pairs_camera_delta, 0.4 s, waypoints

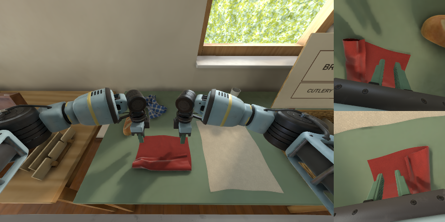R 74 134 542, 0 83 56, -1 56 -83, 27. L -122 132 545, -1 82 57, 0 -57 82, 22. Base. Head 0 45. Camera 531, 0 -71 -70

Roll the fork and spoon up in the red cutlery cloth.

R: position x=+3 y=-2 z=+41 rotation rx=+10.0 ry=+0.3 rz=-0.3 grip=+3 | L: position x=-1 y=-3 z=+44 rotation rx=+9.7 ry=+0.3 rz=-0.3 grip=+7 | head pan=+0.0 tilt=+0.1
